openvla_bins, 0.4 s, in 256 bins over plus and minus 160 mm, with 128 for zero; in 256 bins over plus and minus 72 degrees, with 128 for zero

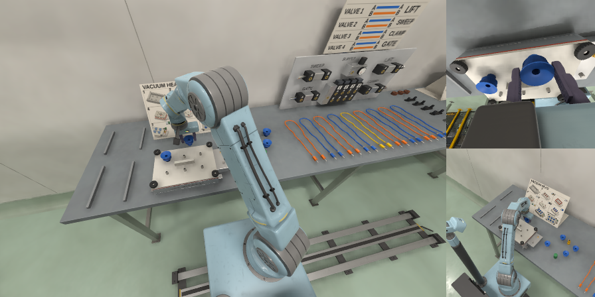R -187 -39 708, 0 66 75, 96 -20 18, 46. Base. Camera 624, 0 -66 -75

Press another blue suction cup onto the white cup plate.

95 163 74 128 128 128 129 128 128 128
